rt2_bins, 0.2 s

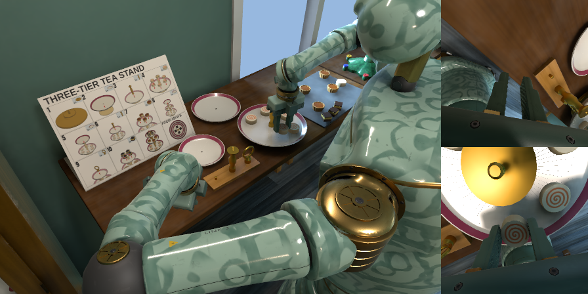R 371 -254 92, -1 0 -100, -53 -85 1, 36. L 443 143 85, 14 -39 -91, 31 -85 42, 18. Base. Camera 87 555 752, 41 -62 -67, -84 -55 0

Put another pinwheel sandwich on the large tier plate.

0 130 134 112 128 128 128 172 128 128 128 128 128 128 213 128 128 128
